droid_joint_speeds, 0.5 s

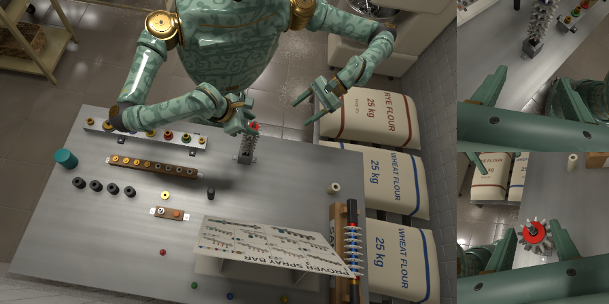R joints 82 37 -50 116 -113 93 -35, 461 -39 270, 9 69 -71, 99 -13 0, 47. L joints 87 65 -63 125 -90 74 -46, 438 147 234, 11 -70 -70, -99 -15 -1, 70. Torso joints 256. Base. Camera 850 -275 1029, -38 17 -91, 27 96 6

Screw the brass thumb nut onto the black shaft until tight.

[0.10, 0.38, -0.15, -0.23, 0.26, 0.34, -0.91, 0.60, 0.00, 0.00, 0.00, 0.00, 0.00, 0.00, -0.01, 0.36, 0.000, 0.000, 0.000, 0.000]
